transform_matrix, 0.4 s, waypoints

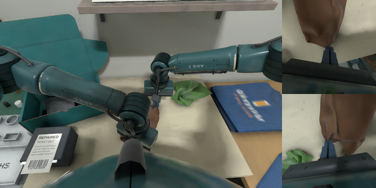R 479 -91 19, 0 1 -100, 6 100 1, 2. L 290 -3 40, 1 -1 -100, -55 -84 0, 2. Base. Head -3 48. Camera 108 -4 498, 67 -4 -74, -5 -100 0
right matrix: -0.998 0.064 -0.002 0.479 0.064 0.998 0.008 -0.091 0.002 0.008 -1.000 0.019; gripper: 0.002
left matrix: 0.836 -0.548 0.006 0.290 -0.548 -0.836 -0.007 -0.003 0.009 0.002 -1.000 0.040; gripper: 0.002
base: 0.000 0.000 0.000
head: -0.053 0.838

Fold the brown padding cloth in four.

right matrix: -0.941 0.337 -0.007 0.458 0.337 0.941 0.036 -0.110 0.019 0.031 -0.999 0.049
left matrix: 0.748 -0.663 0.008 0.296 -0.662 -0.748 -0.053 0.005 0.041 0.034 -0.999 0.061
